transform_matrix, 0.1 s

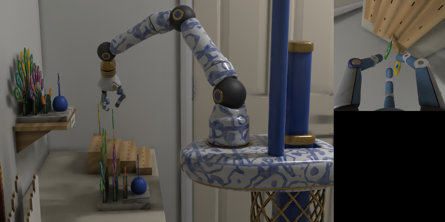R 478 -395 1012, -1 -42 -91, 100 0 -1, 35, tips 0 -26 146, 22 13 146, -21 13 146. Base. Camera 385 1615 1394, -7 -98 -20, -100 7 -1
matrix: 0.001 1.000 -0.009 0.478 0.905 -0.005 -0.424 -0.395 -0.424 -0.008 -0.905 1.012; gripper: 0.035; thumb: 0.000 -0.026 0.146; index: 0.022 0.013 0.146; middle: -0.021 0.013 0.146
base: 0.000 0.000 0.000

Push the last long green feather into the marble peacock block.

matrix: -0.008 1.000 -0.007 0.477 0.868 0.003 -0.497 -0.417 -0.497 -0.010 -0.868 1.012; middle: -0.021 0.013 0.147
